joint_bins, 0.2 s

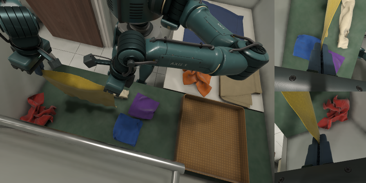R joints 106 22 -93 87 84 -102 -40, 528 -119 1110, 25 -28 -93, 95 25 18, 2. L joints 106 50 -89 111 99 -79 -14, 458 146 1107, 23 -25 -94, -95 -24 -17, 2. Torso joints 420. Base. Camera 571 290 1530, -33 -13 -93, -48 88 5

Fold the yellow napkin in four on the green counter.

125 128 125 131 126 128 131 1 125 129 128 130 130 129 129 0 128 128 128 128
